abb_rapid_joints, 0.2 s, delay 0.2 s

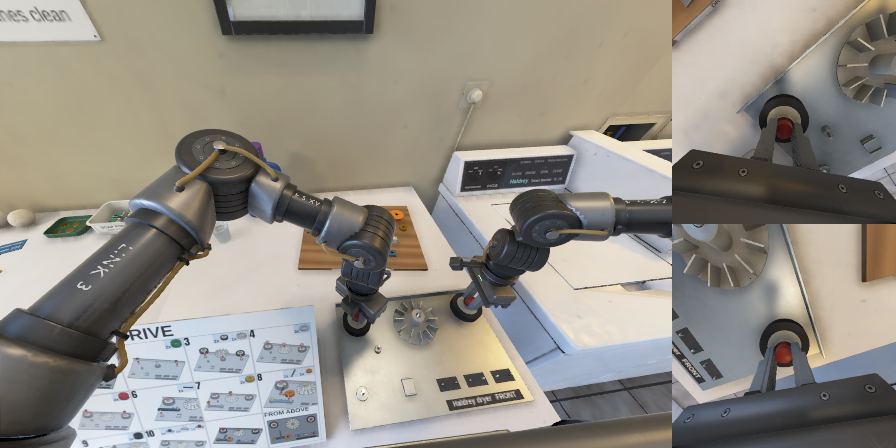R joints 105 60 -123 129 -69 -7 72, 382 -383 66, 1 1 -100, 99 -12 0, 21. L joints 98 -16 -109 100 -67 4 -25, 373 -84 66, 0 -1 -100, -77 -63 0, 21. Torso joints 772. Base. Camera 133 -8 612, 72 -6 -69, -9 -100 0
T_ROB_R: MoveAbsJ [104.9,60.4,-123.0,128.9,-69.3,-6.8,71.8], vmax, fine, tool0;
T_ROB_R: g_MoveTo 20.8;
T_ROB_L: MoveAbsJ [98.3,-15.6,-109.4,100.3,-67.2,3.7,-25.4], vmax, fine, tool0;
T_ROB_L: g_MoveTo 20.8;
Set_torso [772.5];
Set_base [0.0,0.0,0.0];

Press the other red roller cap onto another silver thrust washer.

T_ROB_R: MoveAbsJ [104.9,60.4,-123.0,128.9,-69.3,-6.7,71.8], vmax, fine, tool0;
T_ROB_R: g_MoveTo 35.8;
T_ROB_L: MoveAbsJ [98.2,-15.7,-109.4,100.2,-67.1,3.7,-25.4], vmax, fine, tool0;
T_ROB_L: g_MoveTo 30.8;
Set_base [0.2,0.0,0.0];
